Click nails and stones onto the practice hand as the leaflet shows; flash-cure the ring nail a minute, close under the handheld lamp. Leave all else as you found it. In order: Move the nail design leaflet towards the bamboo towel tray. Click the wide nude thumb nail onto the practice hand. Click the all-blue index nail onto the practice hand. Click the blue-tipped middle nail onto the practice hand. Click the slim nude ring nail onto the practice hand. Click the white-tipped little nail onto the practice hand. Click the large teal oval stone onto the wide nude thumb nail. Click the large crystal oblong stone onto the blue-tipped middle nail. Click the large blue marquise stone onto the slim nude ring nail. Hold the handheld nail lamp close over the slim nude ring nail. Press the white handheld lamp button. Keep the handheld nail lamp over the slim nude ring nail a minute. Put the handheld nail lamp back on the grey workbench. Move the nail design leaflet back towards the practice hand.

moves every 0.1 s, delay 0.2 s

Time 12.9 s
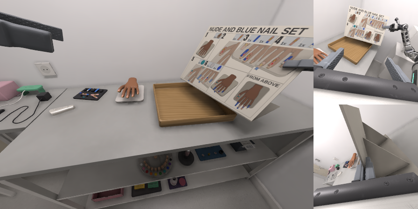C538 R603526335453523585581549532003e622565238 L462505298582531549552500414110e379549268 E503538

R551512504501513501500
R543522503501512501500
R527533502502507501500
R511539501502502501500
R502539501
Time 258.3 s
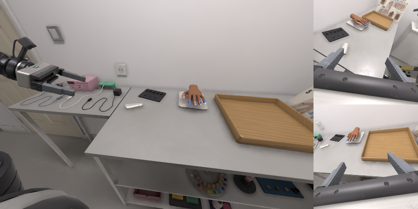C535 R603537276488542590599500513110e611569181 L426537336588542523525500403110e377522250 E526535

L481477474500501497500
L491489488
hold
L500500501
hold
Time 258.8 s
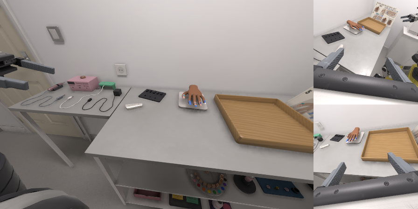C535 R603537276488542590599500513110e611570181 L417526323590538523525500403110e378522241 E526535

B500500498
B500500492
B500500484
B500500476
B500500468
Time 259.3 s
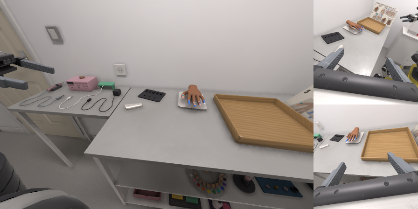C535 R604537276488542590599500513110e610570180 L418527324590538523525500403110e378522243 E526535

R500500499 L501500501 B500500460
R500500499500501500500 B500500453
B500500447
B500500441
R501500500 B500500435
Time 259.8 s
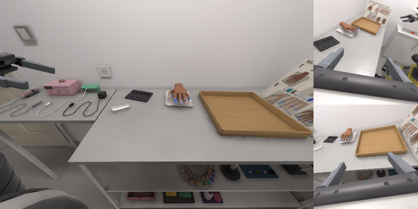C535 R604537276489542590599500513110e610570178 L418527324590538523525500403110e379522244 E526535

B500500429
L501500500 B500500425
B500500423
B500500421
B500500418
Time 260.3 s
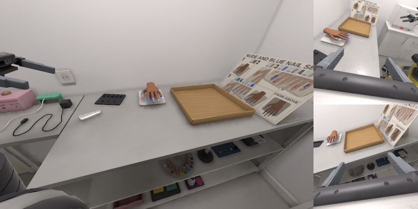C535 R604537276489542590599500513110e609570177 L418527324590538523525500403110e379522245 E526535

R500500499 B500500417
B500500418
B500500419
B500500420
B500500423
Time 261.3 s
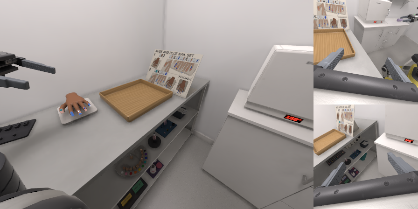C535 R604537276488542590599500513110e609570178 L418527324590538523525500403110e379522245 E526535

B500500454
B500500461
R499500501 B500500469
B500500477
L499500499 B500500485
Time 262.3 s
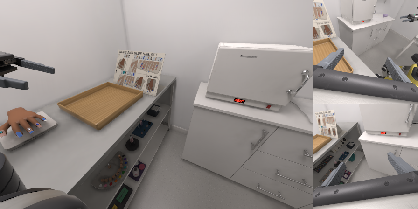C535 R604537276489542590599500513110e612570183 L418526324590538523525500403110e379523244 E526535

B546500500
B538500499
B523500499
B507500501
B499500507
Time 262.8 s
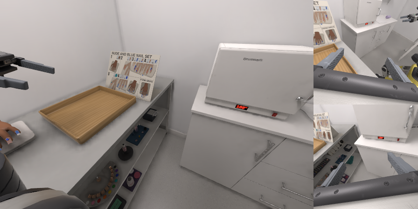C535 R603537276488542590599500513110e611570181 L418527324590538523525500403110e378522242 E526535

B497500514
B499500522
R500500501500499500500 L499500500 B500500530
B501500537
R500500501 B501500544
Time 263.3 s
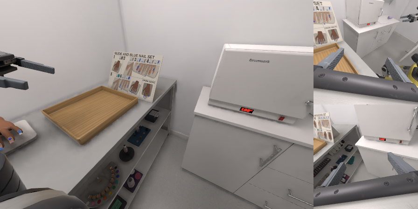C535 R603537276488542590599500513110e611570182 L418527324590538523525500403110e378522240 E526535

B500500550
B500500557
L500500499 B500500562
B500500567
B500500571
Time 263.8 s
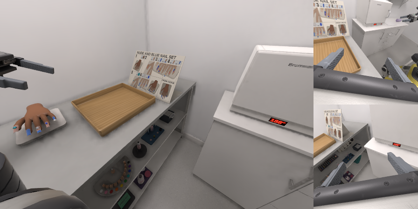C535 R603537276488542590599500514110e612569184 L417527324590538523525500403110e378522239 E526535

R499500500 L499500500 B500500575
B500500578
L500500500500499500500 B500500581
L500500499 B500500583
B500500583
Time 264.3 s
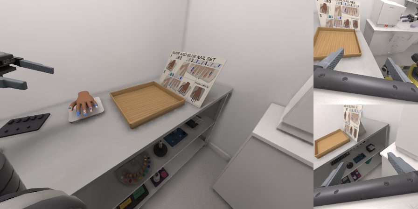C535 R603537276488542590599500513110e612569184 L417527323590538523525500403110e378522237 E526535

B500500583
B500500582
B500500581
B500500579
B500500576
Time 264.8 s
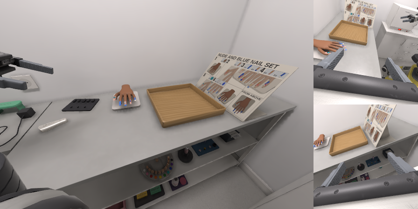C535 R603537276488542590599500514110e612569184 L417527323590538524526500403110e378523237 E526535

B500500572
B500500568
B500500563
B500500557
L501500501 B500500551
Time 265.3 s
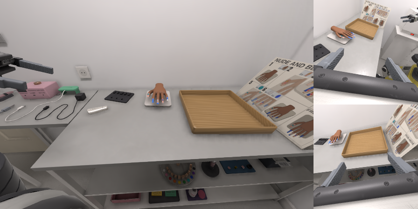C535 R603537276488542590599500513110e612569183 L417527323590538524526500403110e378523238 E526535

B500500545
L501500500500501500500 B500500539
R501500499 L500500500 B500500532
B500500524
B500500515
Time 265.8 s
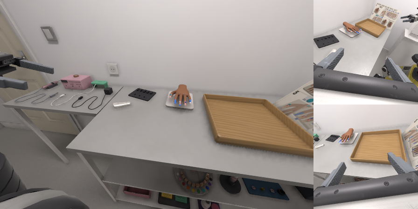C535 R603537276488542590599500513110e611569182 L417527323590538523525500403110e378523240 E526535

R500500499 L501500501 B500500507
hold
hold
hold
hold
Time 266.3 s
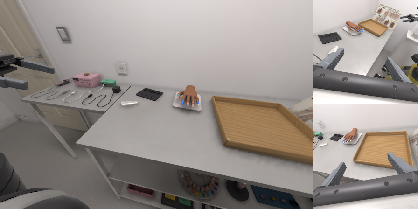C535 R603537276488542590599500513110e611570181 L417527324590538523525500403110e378523242 E526535

E490499
E464496
E431492
E402488
E388486
E392486
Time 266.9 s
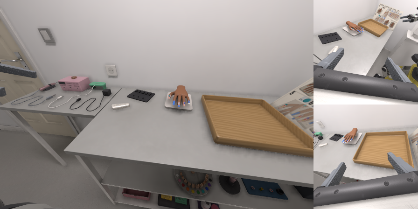C534 R594538293472542586595500531110e617570201 L402527308584538538541500409110e378523220 E516534

E415489
hold
hold
hold
hold
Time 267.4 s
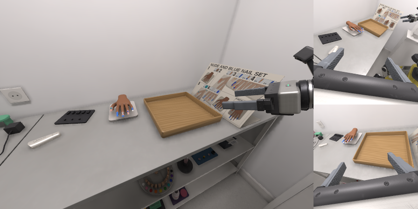C531 R555539329436542564571500570110e618571257 L377528255558538572578500438110e395524166 E489530

hold
hold
hold
R520503507499503504460
R541506515498507509460
R549508518497508511460
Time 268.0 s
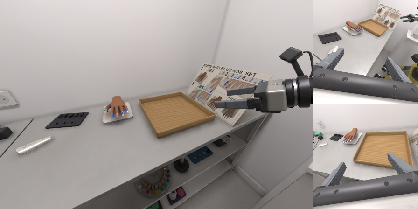C530 R556539331436541564571502570102e616573258 L377528253557538573579500439110e396524164 E488530

R548508518497508511489
R548508518497508510500
R548508518497508510500
R548507517497508510500
R548507518497508510500
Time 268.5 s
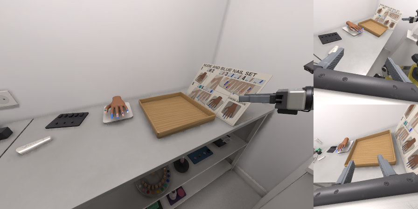C530 R583544340438532572578521558060e612581255 L377528253557538573579500439110e396524164 E488530

R548507519497508510500
R546507520498508510500
R542507520498507508500
R539507520498506506500
R538506521499505505500
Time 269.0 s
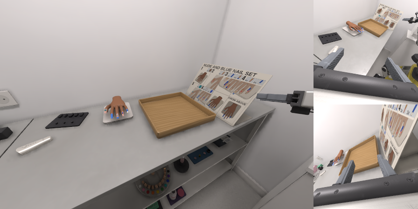C530 R608548351443525578580539546060e613579258 L377528253557538573579500439110e396524164 E488530

R537507522499504505500
R536507522498504505500
R534506521498505504500
R522503513
R508500505500502501500
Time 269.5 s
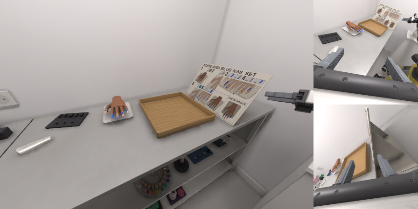C530 R628552362446522582579548539060e616569265 L377528253557538573579500439110e396524164 E488530

hold
hold
R491504513
R483507525
R482507528
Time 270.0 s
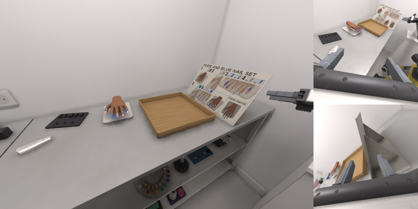C530 R628552365448521582579549538060e616568267 L377528253557538573579500439110e396524164 E488530

R485505524500500500460
R486505522500500500460
R487505521500500500460
R492503513500500500480
R498501504
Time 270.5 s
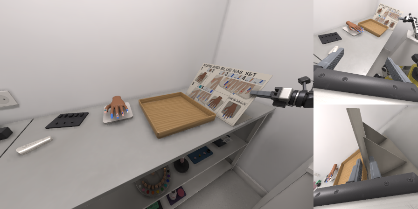C530 R619556379447521582579549538008e613567275 L377528253557538573579500439110e396524164 E488530

hold
R500501500501500499500
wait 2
R501482500
R500464500e504485506
R500451499e504480508
R497453498
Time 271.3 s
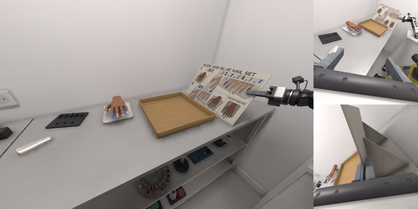C530 R619552380447523582579549537003e614563276 L377528253557538573579500439110e396524164 E488530

R486459495503497502500
R472467490502492502500
R459479485502488501500
R451488482502486501500
R448495481502485501500
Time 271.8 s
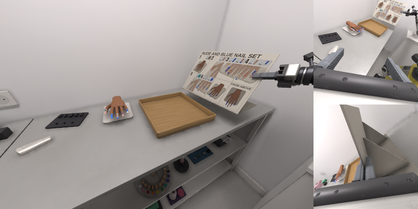C530 R611531376441523577576549543003e616556278 L377528253557538573579500439110e396524164 E488530

R449495480502485501500e493515503
R449495480502486501500
R448494480502485502500
R448494480501485502500
R449494480501485501500
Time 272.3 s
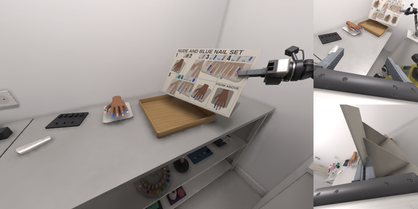C530 R583528365422523559562548562003e613562279 L377528253557538573579500439110e396524164 E488530

R450494480501486501500
R450494479501486502500
R450494479501486502500e485509514
R450495480501485502500
R450496481501485502500
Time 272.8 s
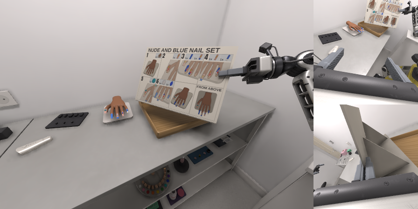C530 R555526354409523535542549577003e608564285 L377528253557538573579500439110e396524164 E488530

R450496482501486502500
R449496483501487502500
R449498483501487502500
R450499484500487502500
R450499485500487502500
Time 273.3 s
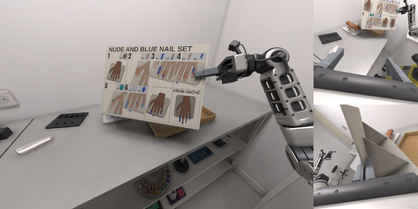C530 R527524344403523509520548585003e597566296 L377528253557538573579500439110e396524164 E488530

R450499486500487502500e465505521
R450499486500487502500
R450500485500487502500
R450499485500487503500
R450499485500487502500
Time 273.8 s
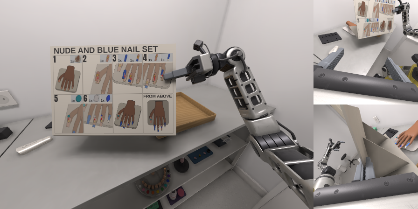C530 R499524336404523484498548587003e579565307 L377528253557538573579500439110e396524164 E488530

R450499486500487502500
R451500486500487502500
R451500486499487502500
R452502485499487502500
R454506486499488502500
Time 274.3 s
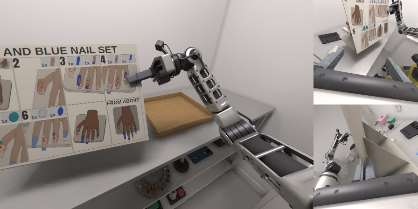C530 R472525327411523460475548584003e556561313 L377528253557538573579500439110e396524164 E488530

R467518490499492502500
R481529495499496502500
R492536499
R498538500e501526489
R501539500
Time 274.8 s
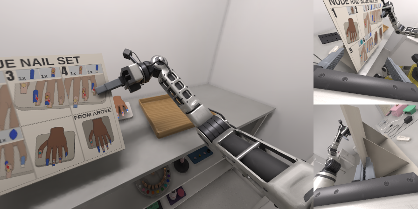C530 R454534322419522446461548578003e544564312 L377528253557538573579500439110e396524164 E488530

R501535499
R500522500
R500506500
hold
hold
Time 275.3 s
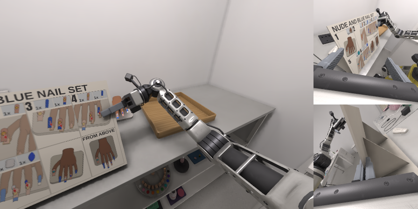C530 R454551322419522446462548579003e546572308 L377528253557538573579500439110e396524164 E488530

R500499500499500502500
hold
R500501500
R500505499
R500509500499500502500
R501511500
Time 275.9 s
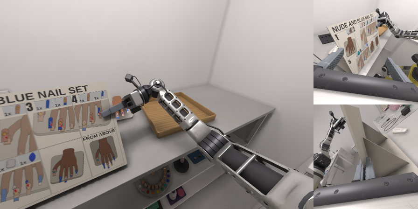C530 R454552322419522446461548579003e546573308 L377528253557538573579500439110e396524164 E488530

R500508500
hold
hold
hold
R500502499500500500540
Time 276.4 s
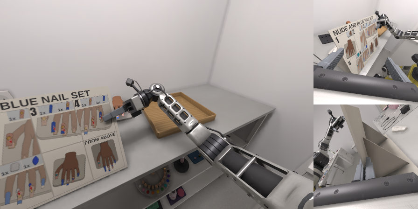C530 R454555322418521446461549578003e546574307 L377528253557538573579500439110e396524164 E488530

R500502499500500500540
R500501500500500501540
R500500500500500501517
hold
hold
R508497506
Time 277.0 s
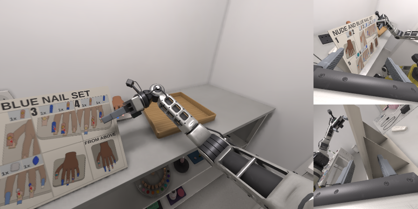C530 R454556322418521446461549578060e546575307 L377528253557538573579500439110e396524164 E488530

R523494515
R533491522
R536491523
R535489517501503500540
R534487507500509500540
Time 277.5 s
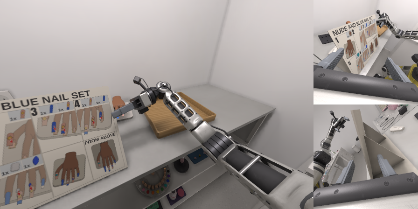C530 R464553329418521446461549578060e552572309 L377528253557538573579500439110e396524164 E488530

R532485498500514500540
R531484493500516500517
R531483491500517500500e539511483
R531482490500518500500
R532483490500518500500
